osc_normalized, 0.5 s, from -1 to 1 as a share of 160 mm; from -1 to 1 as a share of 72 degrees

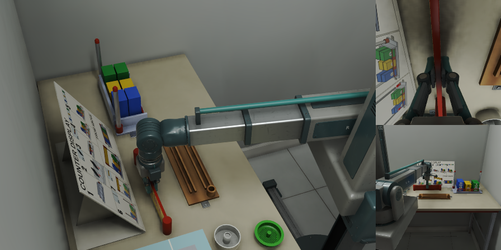R 86 712 890, 0 0 -100, 23 -97 0, 7. Base. Camera -703 764 1963, 69 -13 -71, -15 -99 4

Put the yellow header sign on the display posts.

[0.191, -0.018, 0.356, 0.000, 0.000, -0.171, 1.00, 0.000, 0.000, 0.000]
